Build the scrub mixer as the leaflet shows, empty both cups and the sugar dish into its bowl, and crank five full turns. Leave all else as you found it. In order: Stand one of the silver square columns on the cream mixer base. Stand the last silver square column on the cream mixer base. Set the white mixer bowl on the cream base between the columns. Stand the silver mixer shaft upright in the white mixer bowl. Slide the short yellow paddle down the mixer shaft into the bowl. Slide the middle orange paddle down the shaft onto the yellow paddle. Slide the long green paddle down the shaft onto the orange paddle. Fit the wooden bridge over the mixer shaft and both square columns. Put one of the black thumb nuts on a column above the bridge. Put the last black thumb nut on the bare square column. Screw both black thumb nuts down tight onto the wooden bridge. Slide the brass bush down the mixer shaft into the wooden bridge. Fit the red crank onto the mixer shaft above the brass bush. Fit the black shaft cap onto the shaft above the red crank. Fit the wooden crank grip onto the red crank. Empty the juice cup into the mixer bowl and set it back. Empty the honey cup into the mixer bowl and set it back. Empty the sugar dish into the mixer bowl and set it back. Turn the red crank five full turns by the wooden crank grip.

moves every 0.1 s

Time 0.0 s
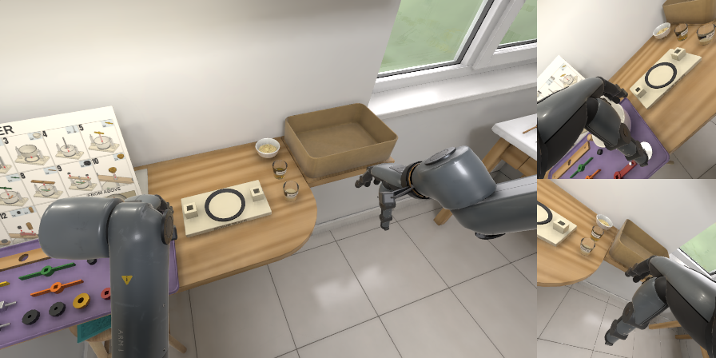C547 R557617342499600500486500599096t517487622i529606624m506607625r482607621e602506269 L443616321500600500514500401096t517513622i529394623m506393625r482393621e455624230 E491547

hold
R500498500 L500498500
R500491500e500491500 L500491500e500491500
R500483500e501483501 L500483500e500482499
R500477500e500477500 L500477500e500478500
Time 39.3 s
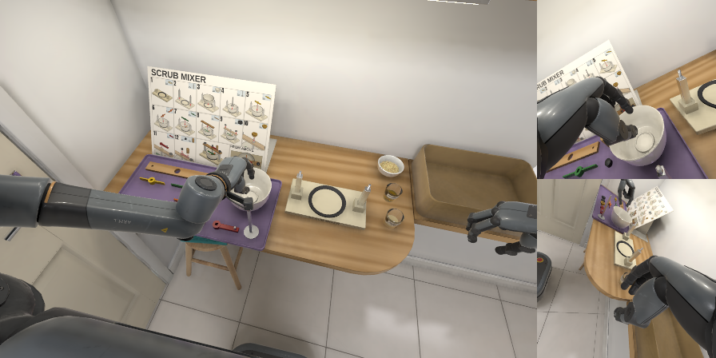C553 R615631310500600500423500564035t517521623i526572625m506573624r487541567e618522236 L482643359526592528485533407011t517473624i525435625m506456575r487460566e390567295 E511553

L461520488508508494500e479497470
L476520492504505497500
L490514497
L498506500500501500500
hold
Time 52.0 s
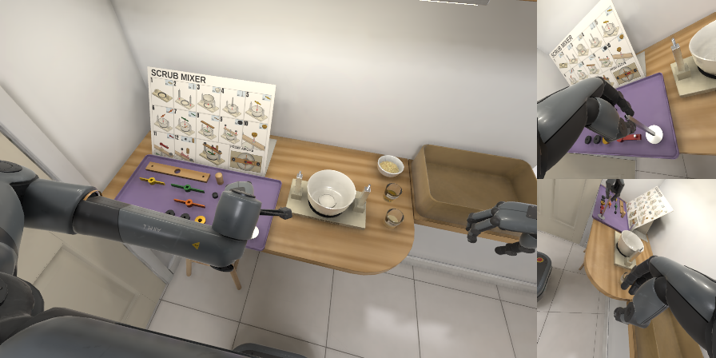C553 R615631310500600500423500564035t517521623i526572625m506573624r487541567e618522236 L486645338501600504517504402000t517466623i525441625m506456575r487460567e401576303 E511553

Lt500496500i500505500
Lt500499499i500502499
Lt501494498i500506497m500500499r500500499
Lt501489496i499511495m500500497r500500497
Lt502487496i499512495
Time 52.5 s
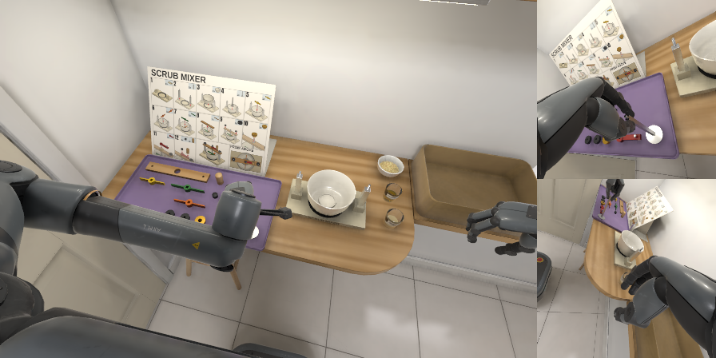C553 R615631310500600500423500564035t517521623i526572625m506573624r487541567e618522236 L485645338501600504517504402000t516464623i524445624m506456573r487460566e401576303 E511553

Lm500500497r500500497
Lm500500497r500500497
Lm500500497r500500497
Lm500500497r500500497
hold
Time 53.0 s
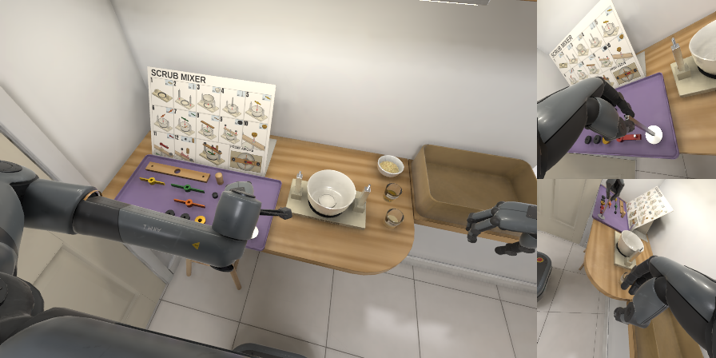C553 R615631310500600500423500564035t517521623i526572625m506573624r487541567e618522236 L486645338501600504517504402000t516463623i524445624m506456569r487460561e401576303 E511553

L501494501m500500497r500499497
L504484502
L514476506500499500500m500500497r500499498e511494512
L529473513500498500500e525497521
L541472518500498500500m500499498r500499499e536501525
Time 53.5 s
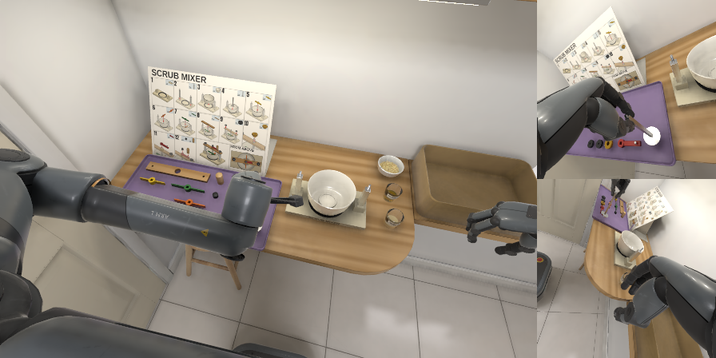C552 R615631310500600500423500564035t517521623i526572625m506573624r487541567e619522236 L492636341502600504519504402000t516463623i524445624m506456565r487459558e407575308 E511553

L544473519
L544473519500499500500
L543473518500498500500
L543474518501498500500e545494517
L543475519501498500500e545490515
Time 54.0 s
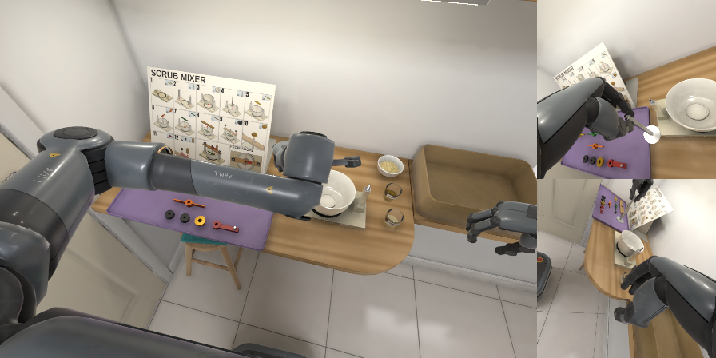C553 R615631310500600500423500564035t517521623i526572625m506573624r487541567e618522236 L516622350501600503522503402000t516463623i524445624m506455564r487458557e430575319 E511553

L545482520e546491511
L548492520501498500500e549493507
L545504519
L540517517501499499500
L527527512t504488496r500499499
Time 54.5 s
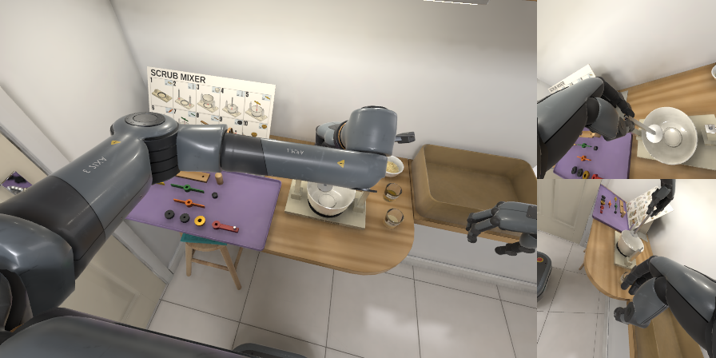C553 R615631309500600500423500564035t517521623i526572625m506573624r487541567e618522236 L540621360500600503525503403000t516463623i524445624m506455563r487458557e455572321 E511553

L511536505
L500535501
L497525500
L498513500
L500505500
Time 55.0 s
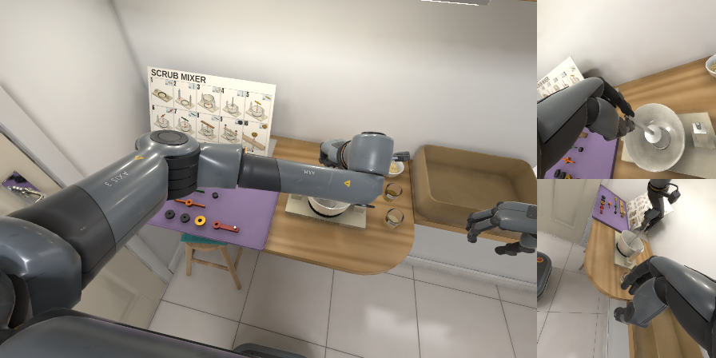C553 R615631310500600500423500564035t517521623i526572625m506573624r487541567e619522236 L544635362501600504525503403000t516463623i524445624m506455563r486457556e460578318 E511553

hold
hold
hold
L501505497501500502500e507498500
L503510496502499504500
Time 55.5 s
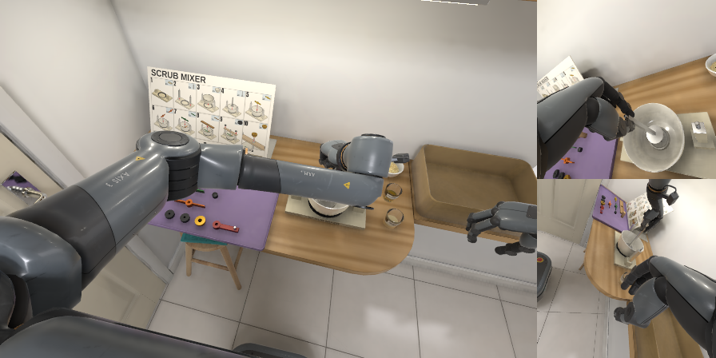C553 R615631310500600500423500564035t517521623i526572625m506573624r487541567e619522236 L544636362500600504525504403000t516463623i524445624m506455563r486457556e461578318 E511553

L503507497
L502501498501500501500
hold
hold
hold
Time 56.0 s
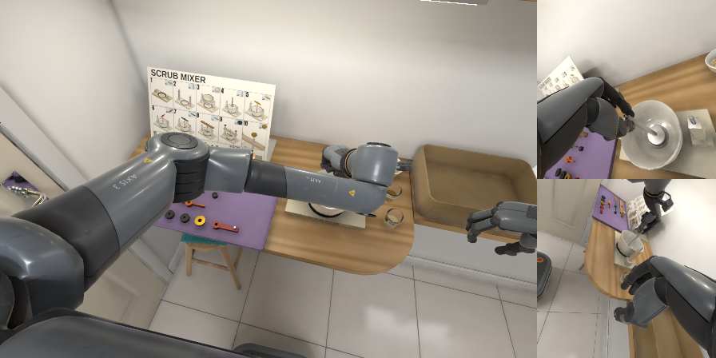C553 R615631310500600500423500564035t517521623i526572625m506573624r487541567e618522236 L544638361497600506525507404000t516463623i524445624m506455563r486457556e463578317 E511553

hold
L500500500
L500501500501500500500
L499502500
L499503500
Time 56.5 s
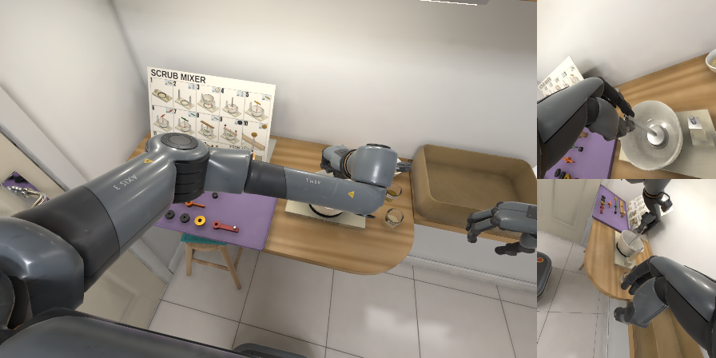C553 R615631310500600500423500564035t517521623i526572625m506573624r487541567e618522236 L544639361497600507525507404000t516463623i524445624m506455563r486457556e463578317 E511553

L500504500
L500504500
L500504500
L500503500
Lt505488496
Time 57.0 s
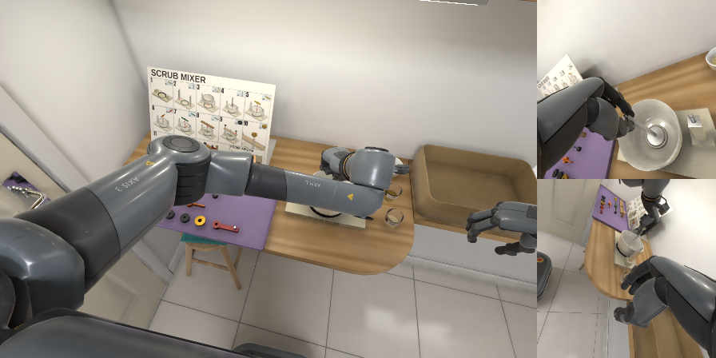C553 R615631310500600500423500564035t517521623i526572625m506573624r487541567e618522236 L544641361497600507525508404000t516463623i524445624m506455563r486457556e463579317 E511553

L500499500
L500499500
hold
hold
hold
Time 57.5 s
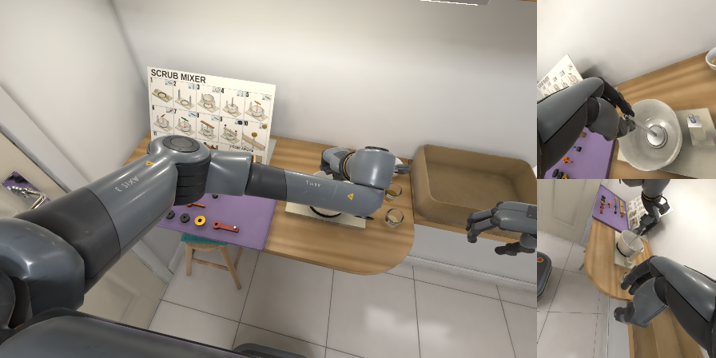C553 R615631310500600500423500564035t517521623i526572625m506573624r487541567e618522236 L544641361497600507525507404000t517463623i524445624m506455563r486457556e463579317 E511553

hold
Lt502493498i499507498
L500500500t500499500i500501500
Lt500501500i500499500
Lt500502500
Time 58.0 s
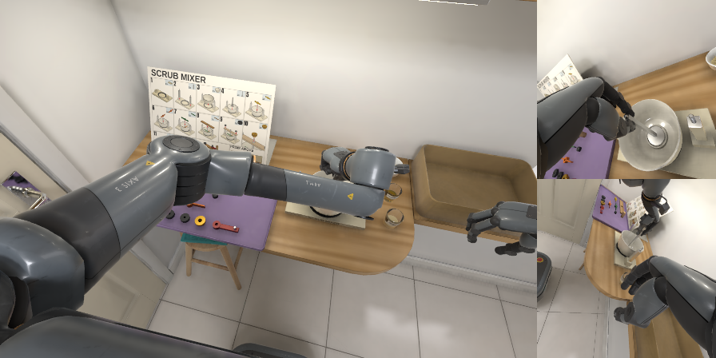C553 R615631310500600500423500564035t517521623i526572625m506573624r487541567e618522236 L544641361497600507525507404000t517464623i524443625m506455563r486457556e463579317 E511553

Lt500502500i500498500
Lt500502500i500498500
Lt500503500i500497500
Li500497500m500501504r500501503
Lt500502500m500501507r500503506
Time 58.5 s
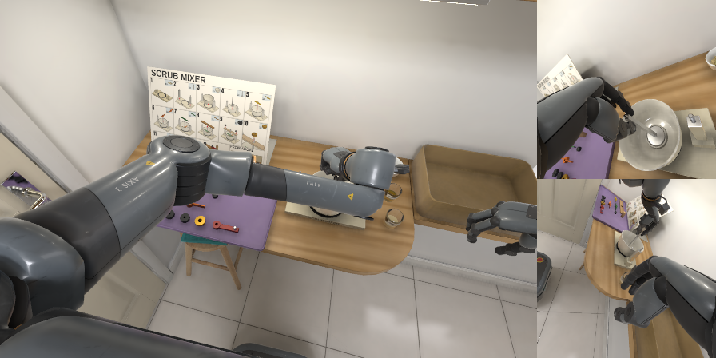C553 R615631310500600500423500564035t517521623i526572625m506573624r487541567e618522236 L544641361497600507525507404003t517467623i525440625m506456564r486457557e463579317 E511553

Li500498500m500501507r500502507
L500496500t500504500i500496500m500500506r500502506
L500486500t500504500m500500505r500500505
L493478501t500504500i500496500r500500503
L478476502t500507500i500493500
